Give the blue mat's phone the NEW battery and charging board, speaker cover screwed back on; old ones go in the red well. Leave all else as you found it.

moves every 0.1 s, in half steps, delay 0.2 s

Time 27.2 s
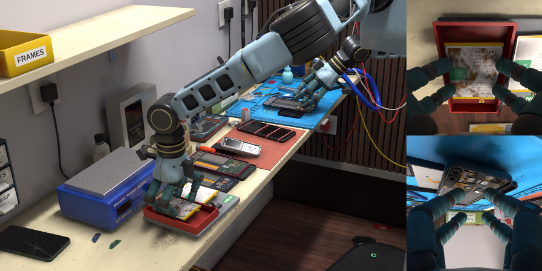C526 R569656634429570506492500400022t519481631i519519631m481518631r481482631e685616644 L478659490500600501557499582046t519531614i519469615m481469615r481531615e541564476

Ri500506502
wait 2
Rt501498502
Ri500505502
Lt500485494i500524487m500525486r500477489
Rt501498501 L499498503t500489496i500519491m500520490r500482492
Lt500494498i500511496m500511495r500490496
Ri500504501 L500496504t500499500i500501500m500501500r500499500
L500494504t500503502i500497502m500497502r500503502
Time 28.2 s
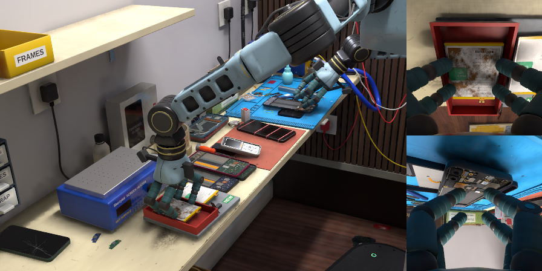C526 R570656634429570506491500400021t519482632i519519632m481518631r481482631e685616644 L478660490500600501557500582046t519531614i519469615m481469615r481531615e540564476

Ri500503501 L500486504t500506505i500494505m500494505r500506505
L499478503t500506504i500494504
Rt501499500 L500468504t500504503r500504503
Ri500502501 L499464505
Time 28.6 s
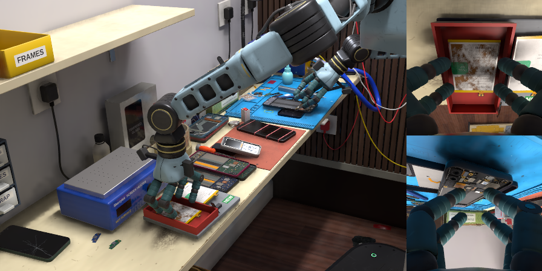C526 R570656634429570506491500400021t519482631i519519632m481518631r481482631e685616644 L478659490499600501557500582054t519535618i519465618m481465618r481534618e541564476

L500470504
L500480504
Ri500502501 L501490502
hold
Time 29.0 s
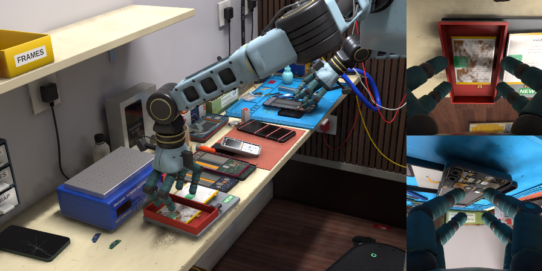C526 R569656634429570506491500400022t519481631i519519631m481518631r481482631e684616644 L478653490499600501557500582058t519537620i519463619m481463620r481537620e543563474

L499498503
Ri500501501
Rt501500501
L500500504500498500500t500502503i500498503m500498503r500502503
L501498506500492500500
Rt501500501 L505498511500482500500t500503505i500497505m500497505r500503505
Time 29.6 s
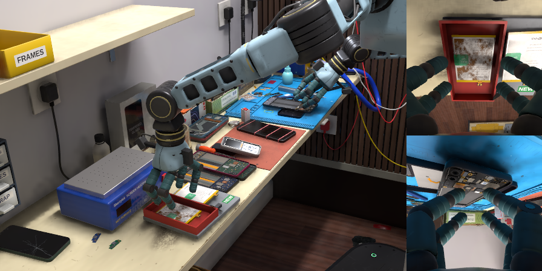C526 R569656634429570506492500400021t519481631i519519631m481518631r481482631e685616644 L478653490499600501557500582059t519538620i519463619m481463620r481537620e544563474

Ri500500501 L509496518500466500500
L516496526500450500500t500502504i500497505m500497505r500503505e507504496
L519496531499438498500t500502503i500498504r500502504e513504494
Rt501501500i500499500 L519494535499430498500t500502504i500497506m500497505r500503506
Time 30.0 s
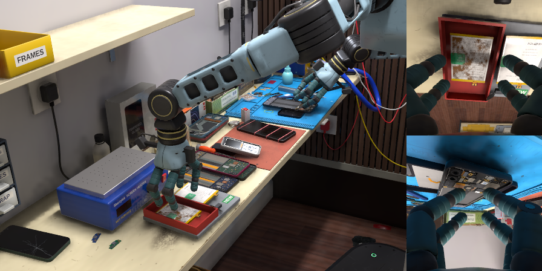C526 R570656634429570506491500400021t519482631i519519631m481518631r481482631e685616644 L479652492499600501547499588066t519541625i519459624m481459625r481541625e544562474

L520494537499426498500t500502504m500498504
L518494538500426500500t500503503i500498503m500497503r500503503
L518494538500426500500
Ri500498500 L520494537500426500500e505500497
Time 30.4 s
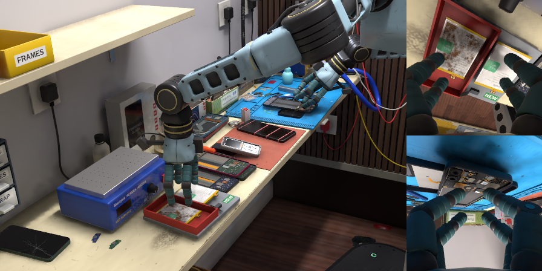C526 R569656634429570506491500400021t519482631i519519631m481518631r481482631e685616644 L482652497500600500509500600072t519544630i519456630m481456630r481544631e545563473

L521496534500426500500e505504497
L519498531500426500500e505504497
L517506527500426500500e500504500
Ri500497500 L514512522502426499500e497504502
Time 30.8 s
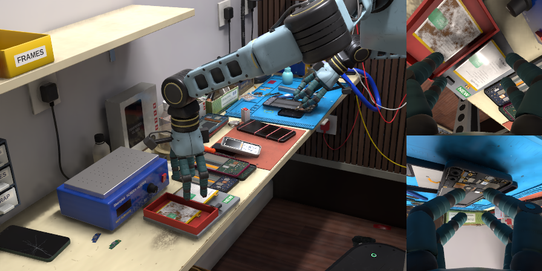C526 R569656634429570506491500400021t518482631i519519631m481518631r481482631e684616644 L486651503499600500467500594075t519546631i519455631m481454631r481546631e546562472

L510516520502428499500e493504504
L508518516500430500500e491504505
L507516515500444500500e493504504
Rt501502500 L505512511500458500500e495504503
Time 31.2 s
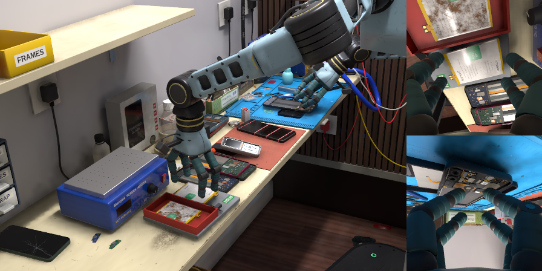C526 R569656634429570506491500400021t518482631i519519631m481518631r481482631e684617644 L488653506499600500431499572075t519546631i519455631m481454631r481546631e547563472

Ri500496500 L502508508500476500500e498502501
Le498502501
hold
Ri500496500
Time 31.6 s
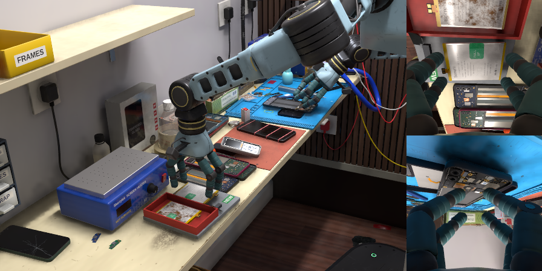C526 R569656634429570506491500400021t518482631i519519631m481518631r481482631e684616644 L489655507499600500416499554075t519546631i519455631m481454631r481546631e546563473

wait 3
Ri500495500 L500500504
L500504504
L500508504t500499500i500501500m500501500r500499500
Rt502503500 L500512504t500495500i500507500m500507500r500494500
L502512503t500497498i500502498m500503498r500497498
L502512503t500495500i500507499m500506500r500494500
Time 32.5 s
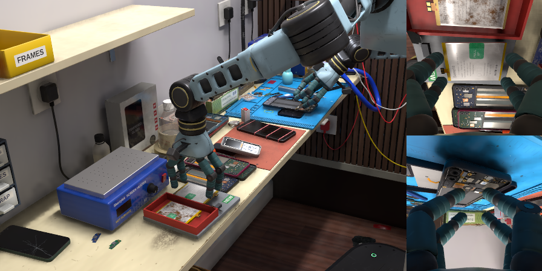C526 R569656634429570506492500400021t518481631i519518631m481518631r481482631e684616644 L489655508499600500416499554075t519546631i519455631m481454631r481546631e545563473

L499510503t500499496i500501494m500501495r500499495
Rt502503499i500495499 L498510504t500498500i500502500m500503500r500497500
L499508503t500495499i500507500m500508499r500492499
L499508503t500490498i500514499m500515498r500485498
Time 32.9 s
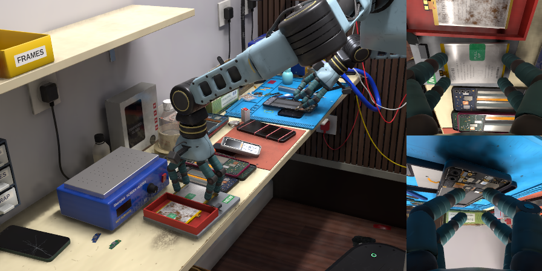C526 R570656634429570506492500400021t518482632i519518632m481518631r481482631e685616644 L489657508499600500416499554064t519541630i519461629m481459630r481540630e544563473

Rt501504499 L499510503t500488497i500518496m500519496r500481496
L499512503
Lm500518497r500482497
Ri500495499 Li500519497
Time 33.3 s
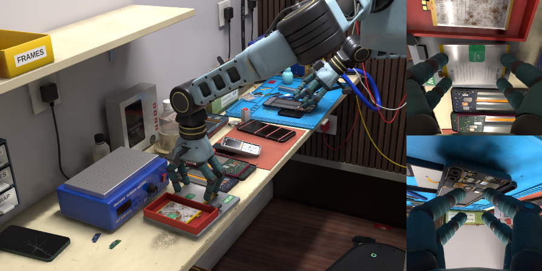C526 R569656634428570506492500400020t519482631i519518631m481518631r481482631e684616644 L489658508499600500416499553062t519539628i519461628m481461628r481539629e543563474

L498512501
Rt501502500
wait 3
Rt502501500
hold
hold
Rt502500501
Ri500497500
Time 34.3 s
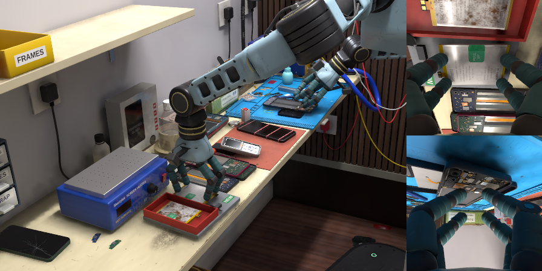C526 R570657634428570506492500400017t518484631i519516630m481518631r481482631e684616644 L489658508499600500416500554062t519539628i519461628m481461628r481539628e543563474

Rt502499501
hold
Ri500498501 L498510501
Rt502498501i500499501 L498508501
L498504501
Ri500500501 L498500501
Rt502498501i500501501 L499496503
L499492503
Rt502497501i500502501 L502484503
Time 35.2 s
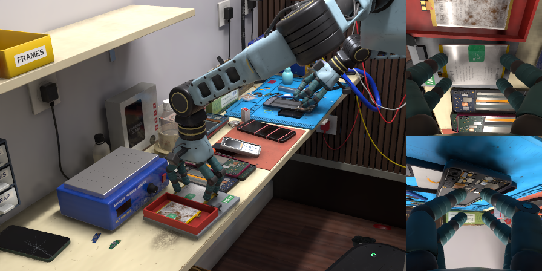C526 R570656634429570506492500400016t518483631i519515631m481518631r481482631e684616644 L489658508499600500416499553062t519539628i519461628m481461628r481539628e543563474

L502478503
Ri500503501 L500470504
L500466504e516506492
Rt503497501i500504501 L500468504e516506492
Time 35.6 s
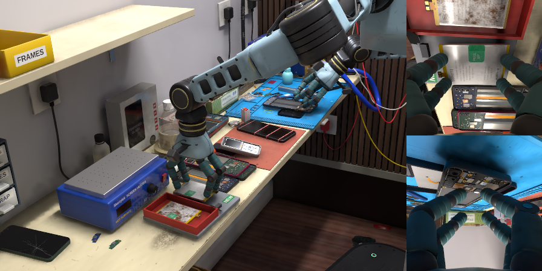C526 R570657634429570506492500400016t518483631i519515631m481518631r481482631e685616644 L489656508499600500416499554062t519539628i519461628m481461628r481539628e545563473

Rt503496501 L499474503
Ri500504502
Ri500505502
hold
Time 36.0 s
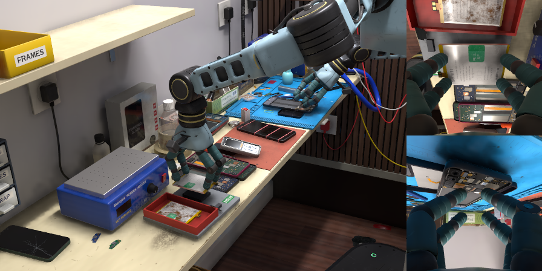C526 R570657634429570506492500400016t519483631i519516630m481518631r481482631e684616644 L489650508499600500415499553062t519539628i519461628m481461628r481539628e547563472

Rt502495502i500506502
hold
Ri500506502
R500518504i500507502 L500496512
R500512504t502494502 L503490524
R501502506 L507480550
R503486510i500508503 L513468579
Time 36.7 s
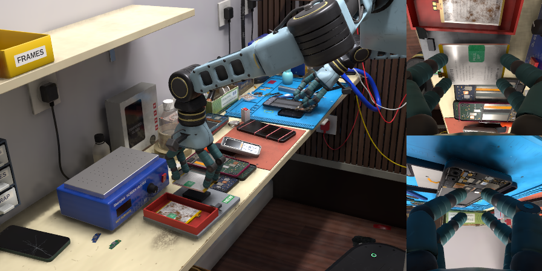C526 R569657634429570506492500400017t519483631i519516630m481518631r481482631e684616644 L489650508499600500416499554062t519539628i519461628m481461628r481539628e548563472

R511468519t502494502i500507502 L520460602
R524450532i500501500 L526458620
R538444547500498496500t499502499i500496499 L534466625
R550448559500494488500t498504499 L541478625e443496537
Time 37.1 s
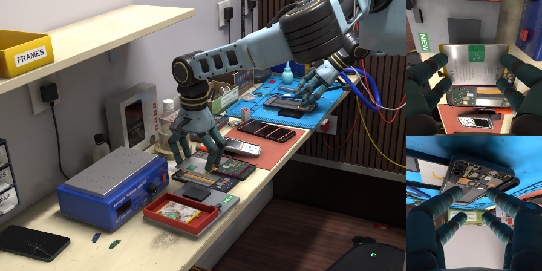C526 R570654636429571506492500400029t521478633i519523633m481518631r481482631e685615645 L491645521499600499416499554062t519539628i519461628m481461628r481539628e545563473

R551458568501490478500t498504499i500496499 L550490624e440500544
R548466571500486469500 L555494626
R544472572499484463500 L560496625
R540476569499482461500 L563496626
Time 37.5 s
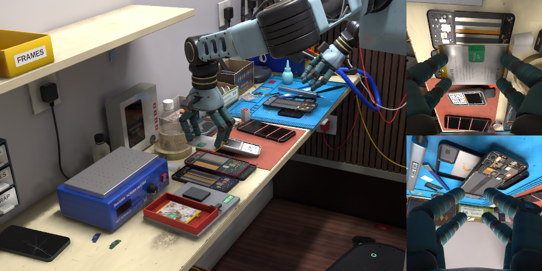C526 R578646645435576504495501400022t519481632i519519632m481518631r481482631e690607654 L498641542499600499415499553062t519539628i519461628m481461628r481539628e535562479

R536480560499484463500 L564500625502500499500
R528484546498486471500 L565502627
R519490528499490479500 L566504624
R511494514 L572504622503500498500e438488617
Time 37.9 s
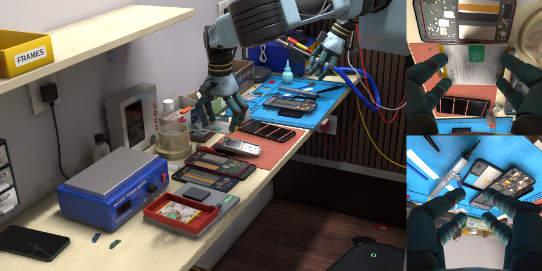C526 R584642656452587498504500400020t519482631i519518631m481518631r481482631e688599664 L508641563499600499415500553062t519539628i519461628m481461628r481539628e523560491

R506498506 L573504620e449488624
L573504620
L571504621
L572508622
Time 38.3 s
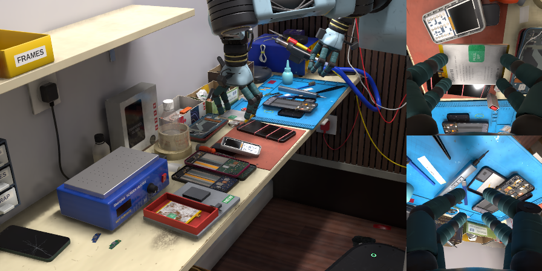C526 R586641658458591496508500400020t519482631i519518631m481518631r481482631e686597667 L519642584499600499415500553062t519539628i519461628m481461628r481539628e512559510

L577510622503500498500
L579512618e505514635
L581512614e517512635
L584512611
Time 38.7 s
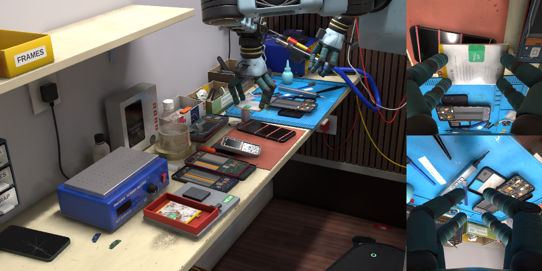C526 R586642659458591496508500400020t519482631i519518631m481518631r481482631e686597667 L531644604500600500415500553062t519539628i519461628m481461628r481539628e508559533

L585514610
L584516611
L580518608
L578520605
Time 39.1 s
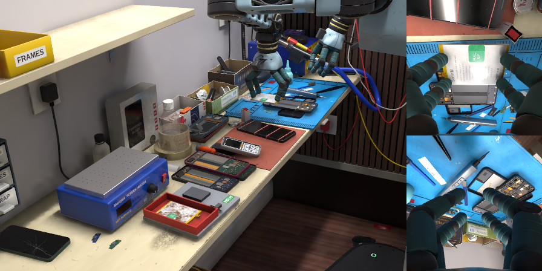C526 R586642659458591496507500400020t519482631i519518631m481518631r481482631e686598667 L544646622500600500415500553062t519539628i519461628m481461628r481539628e512562556

L571520593
L556526573
L537532550
L518536526
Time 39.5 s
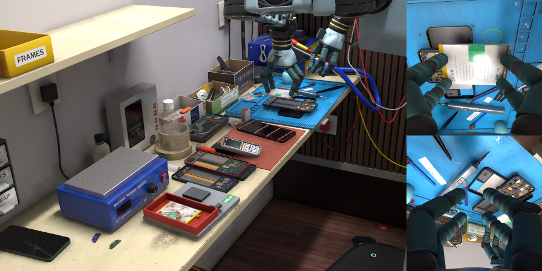C526 R587642659458591496507500400020t519482631i519518631m481518631r481482631e686598667 L557650639500600500415500553062t519539628i519461628m481461628r481539628e522567574

L506534510
L500526500
L499518498
hold
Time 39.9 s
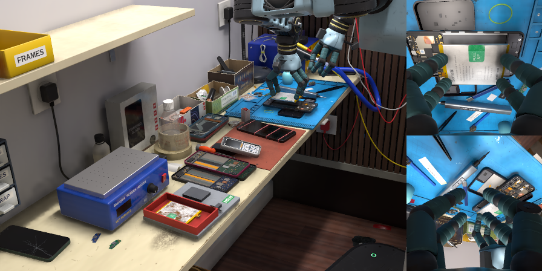C526 R587642659458591496508499400020t519482631i519518631m481518631r481482631e686598667 L561655644500600500415500553062t519539628i519461628m481461628r481539628e528571580

hold
hold
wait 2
L500498496
L500498493
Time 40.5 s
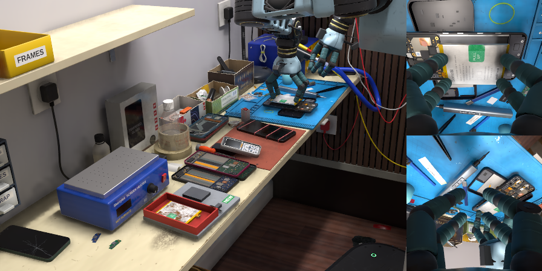C526 R587642659458591496508499400020t519482632i519518631m481518631r481482631e686598667 L561657644500600501415500553062t519539628i519461628m481461628r481539628e529573580

L499498491
hold
hold
hold
hold
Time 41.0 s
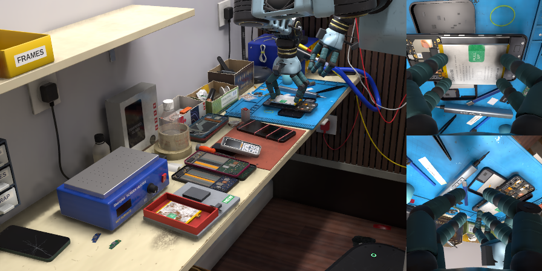C526 R587642659458591496508499400020t519482631i519518631m481518631r481482631e686598667 L561657644500600501415500553062t519539628i519461628m481461628r481539628e528572580

hold
L498502497
L496504498
L496506498
L496504498
L498504497
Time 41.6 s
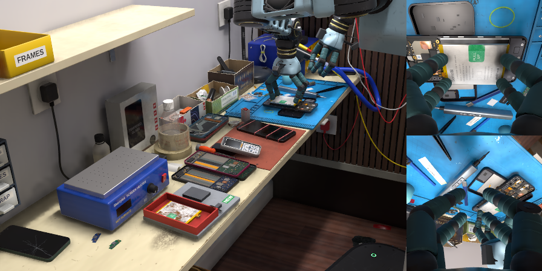C526 R587642659458591496508499400020t519482632i519518631m481518631r481482631e686598667 L560657643500600501415500553062t519539628i519461628m481461628r481539628e528573580

hold
hold
hold
hold
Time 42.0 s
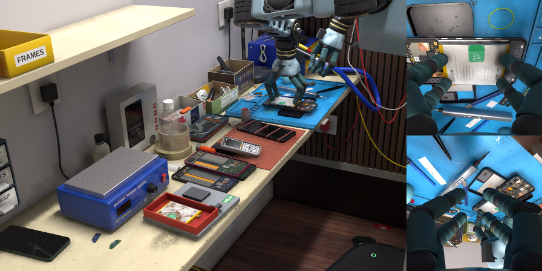C526 R587642659458591496508499400020t519482631i519518631m481518631r481482631e686598667 L560658643500600501415500553062t519539628i519461628m481461628r481539628e528573579

L501498497
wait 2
L501502497
L501504497
L501506497
L501506497
L501506497
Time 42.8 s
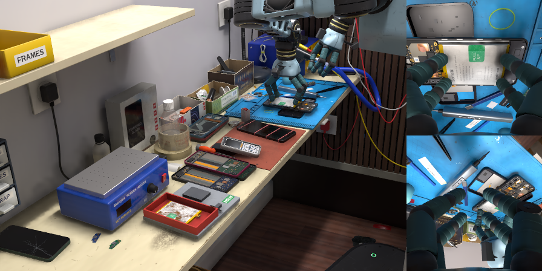C526 R587642659458591496508499400020t519482632i519518631m481518631r481482631e686598667 L560659643500600501415500553062t519539628i519461628m481461628r481539628e528573579

hold
L501502497
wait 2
Lt500483497i500529493m500529493r500472493
L498502497t500476495i500538488m500537488r500463488
Lt500488499i500520497m500520497r500480497
L498500497t500501500i500499500m500499500r500501500
L498498497t500502504i500498503m500498503r500502503
L498494497
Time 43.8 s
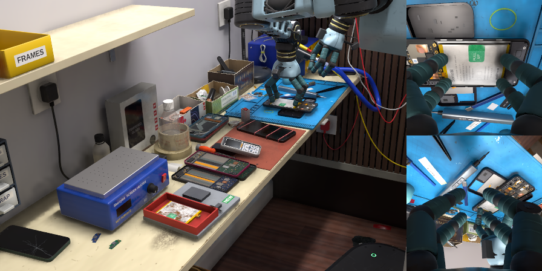C526 R587642659458591496508499400020t519482631i519518631m481518631r481482631e686598667 L560660643500600501415500553062t519539628i519461628m481461628r481539628e528574580

L500492496t500497499i500506499m500506499r500495499
L501492497t500489495i500518495m500518495r500482495
L502494496t500479492i500533489m500533489r500467489
L503498493t500482494i500529490m500529490r500471490
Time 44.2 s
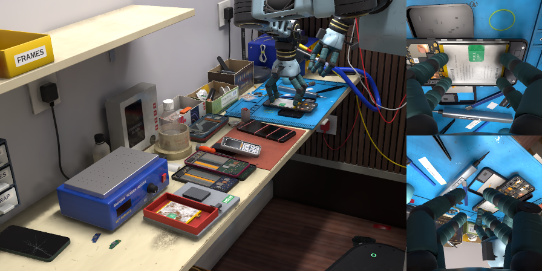C526 R587642659458591496508499400020t519482631i519518631m481518631r481482631e686598667 L560659643500600501415500553058t519538629i519463629m481463629r481537630e528573579

L502504492t500489495i500518491m500518491r500482491
L502508492t500514494i500482493m500480494r500521494
L502510492t500511491i500480493m500480493r500520493
L502510492t500507492
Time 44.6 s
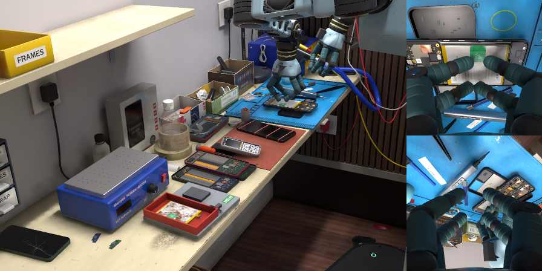C526 R587642659458591496508499400020t519482631i519518631m481518631r481482631e686598667 L560659642500600501415500553010t519518622i519492619m481492619r481508619e528573579

L503514493r500505495
L502516496
L503520498t500500499m500499499
L501520497
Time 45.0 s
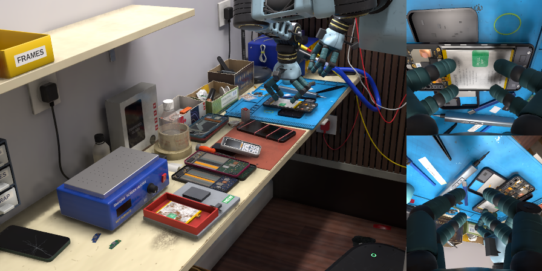C526 R587642659458591496508499400020t519482631i519518631m481518631r481482631e686598667 L560661642500600501415500553039t519528613i519472613m481472613r481528613e528574579

L501518497
hold
L498504497
L498492497r500501500
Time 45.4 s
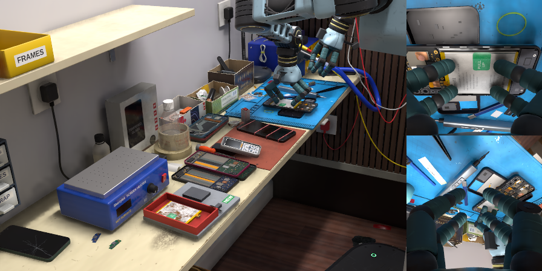C526 R587642659458591496508500400020t519482631i519518631m481518631r481482631e686597667 L561663642500600501415500553040t519528612i519472612m481472612r481528612e529576579

L497478495
L498464497
L501458497
L503464498
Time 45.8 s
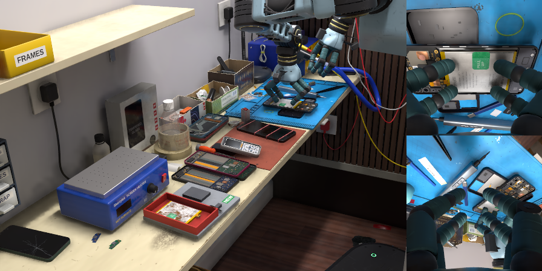C526 R586642659458591496508499400020t519482631i519518631m481518631r481482631e686598667 L560662642500600501415500553040t519528612i519472612m481472612r481528612e528575579

L503476498
hold
L499494498
hold
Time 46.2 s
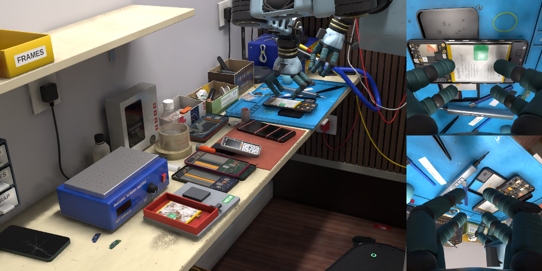C526 R587642659458591496508499400020t519482631i519518631m481518631r481482631e686598667 L561656641500600501415500553040t519528612i519472612m481472612r481528612e527572578

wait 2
L493490488t500498499i500503499m500503499r500497499
L483478475t500493497i500510496m500510496r500490496
L464458452t500497497i500502497m500502497r500497497e460464457
L448444433t500498498i500501498m500501498r500499498
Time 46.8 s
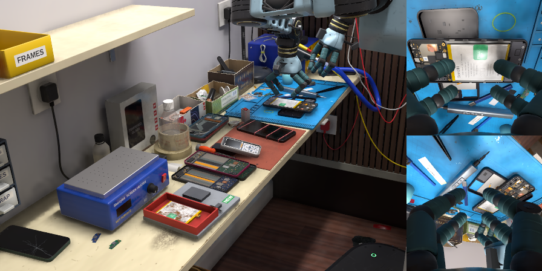C526 R587642659458591496508499400020t519482631i519518631m481518631r481482631e686598667 L560656641500600501415500553039t519528612i519472612m481472612r481528612e526572578

L435442413t500498498i500503498m500503498r500497498
L429450398t500494497i500509496m500509496r500492496
L425466389t500495500i500505500m500505500r500495500
L422480384t500496501i500504501m500504501r500496501
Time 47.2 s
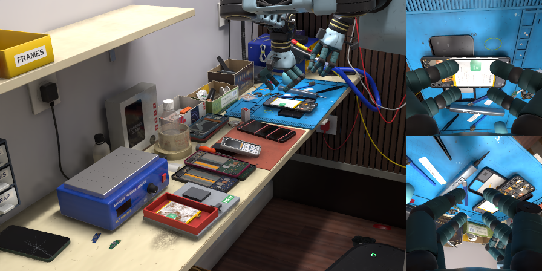C526 R587642659458591496508499400020t519482631i519518631m481518631r481482631e686597667 L553648632500600502415499553030t519523609i519477609m481477609r481523609e518565568

L423488381t500497502i500502502m500502502r500498502
L425494377t500497499i500506498m500506498r500495498e478482371
L432496373t500498500i500502500m500502500r500498500
L442500369t500497498i500505497m500505497r500495497
